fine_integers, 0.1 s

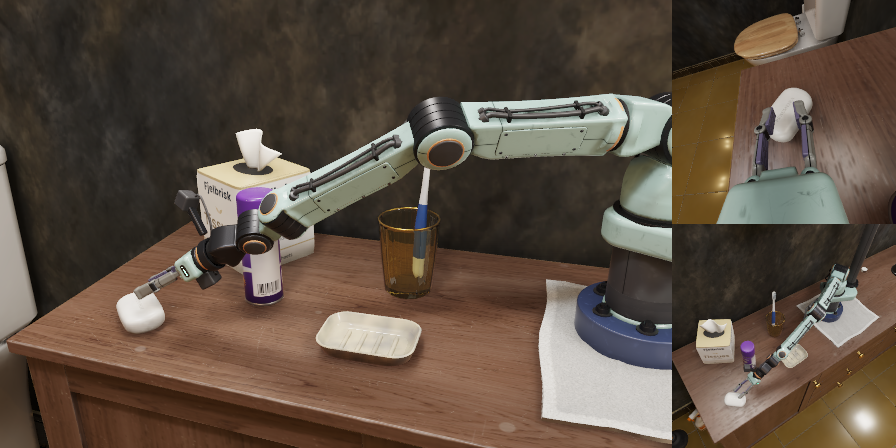R 429 -535 63, 38 -77 -50, -90 -44 0, 25. Camera 802 232 474, -65 -66 -37, -71 71 -3
42867,-53460,6270,19904,-12428,11461,2502

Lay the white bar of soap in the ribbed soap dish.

43207,-54075,5922,20083,-12177,11597,2501
